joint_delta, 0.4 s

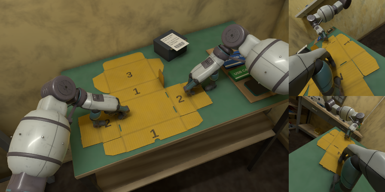R joints 64 27 -39 72 84 -85 -72, 745 -121 1, -1 8 -100, -12 99 8, 28, tips 24 25 133, 25 92 135, 8 55 93. L joints 51 38 -28 86 80 -83 -63, 699 247 2, 1 -2 -100, -13 99 -3, 29, tips 24 -24 133, 24 -93 135, 8 -54 93. Torso joints 510. Base. Camera 197 147 710, 64 -5 -77, -20 -97 -10

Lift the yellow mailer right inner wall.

R503493497497498503503501t500500501i499501501m500500499 L496496498487497507488499t502500502i500502502m500500500 T498 B500500500
